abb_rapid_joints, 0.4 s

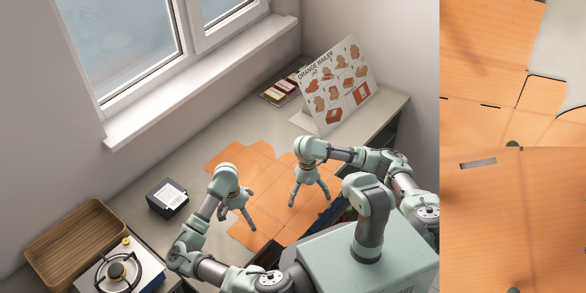R joints 65 25 -63 98 120 -136 -51, 500 -117 25, 0 0 -100, -97 23 1, 142, tips 0 -82 147, 70 41 147, -70 41 147. L joints 59 32 -51 106 117 -132 -3, 506 144 52, 9 -16 -98, 36 92 -12, 142, tips 0 82 147, 71 -41 147, -70 -41 147. Torso joints 263. Base. Camera -380 391 1291, 70 -17 -70, -35 -93 -13
T_ROB_R: MoveAbsJ [64.6,25.3,-63.5,98.1,119.6,-135.9,-51.4], vmax, fine, tool0;
T_ROB_R: g_MoveTo 142.1;
T_ROB_R: Set_thumb [0.0,-81.9,146.8];
T_ROB_R: Set_index [70.5,40.6,147.0];
T_ROB_R: Set_middle [-70.0,41.2,146.6];
T_ROB_L: MoveAbsJ [59.1,31.7,-51.4,105.5,116.5,-132.0,-2.8], vmax, fine, tool0;
T_ROB_L: g_MoveTo 142.1;
T_ROB_L: Set_thumb [0.0,81.6,147.0];
T_ROB_L: Set_index [70.6,-40.6,147.0];
T_ROB_L: Set_middle [-70.5,-40.9,147.0];
Set_torso [263.0];
Set_base [0.0,0.0,0.0];

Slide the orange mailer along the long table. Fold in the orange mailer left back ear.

T_ROB_R: MoveAbsJ [64.4,25.4,-63.5,98.6,119.1,-135.9,-51.3], vmax, fine, tool0;
T_ROB_R: Set_thumb [0.0,-81.5,146.8];
T_ROB_R: Set_index [70.3,40.7,147.2];
T_ROB_R: Set_middle [-70.5,41.3,146.4];
T_ROB_L: MoveAbsJ [51.2,31.9,-34.1,98.9,113.5,-128.6,-36.5], vmax, fine, tool0;
T_ROB_L: Set_thumb [0.0,81.5,147.0];
T_ROB_L: Set_index [70.6,-40.8,147.0];
T_ROB_L: Set_middle [-70.2,-40.8,147.3];
Set_base [0.0,-0.1,0.0];
